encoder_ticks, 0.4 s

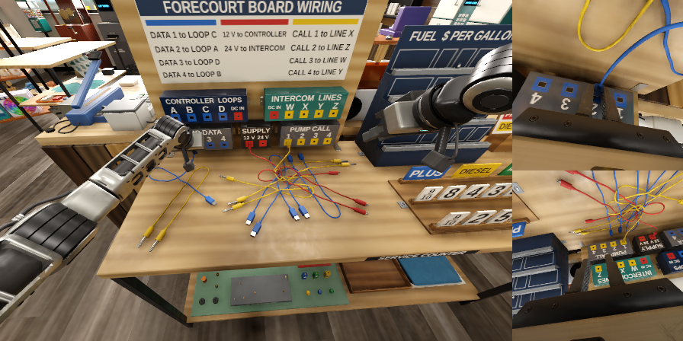R joints 117 85 -106 129 70 -69 48, 445 -330 239, 64 0 -77, 0 100 0, 28. L joints 58 14 -49 60 27 -61 31, 694 136 66, 66 -4 -75, 6 100 0, 15. Torso joints 441. Base. Head -8 43. Camera 122 -11 469, 73 -10 -68, -13 -99 0
3377,3011,845,3516,2844,1266,2599,28,2702,2207,1494,2728,2351,1348,2400,15,441,0,0,2048,1960,2537

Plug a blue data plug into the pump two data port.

3375,3007,843,3511,2844,1269,2599,28,2735,2168,1497,2622,2356,1403,2367,0,441,0,0,2048,1960,2535
